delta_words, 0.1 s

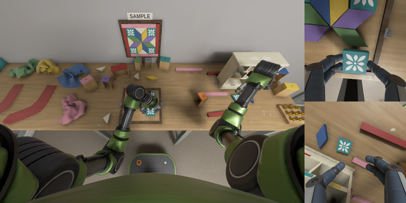R 579 615 444, 0 100 5, -82 2 -57, 49, tips 0 -33 145, 12 32 147, -12 33 147. L -11 689 325, 0 100 0, 100 0 0, 55, tips 0 36 145, 12 -36 147, -12 -36 146. Base. Head 0 60. Camera 747, 0 87 50, 100 0 0

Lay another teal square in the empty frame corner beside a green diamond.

R right 83 down 22 away 9 tipnear 1 cw 3t500500500i500500500m500500500 L right 5 down 6 away 1 cw 1 close 15t500490498i500508499m500508499 B500500500 E501500
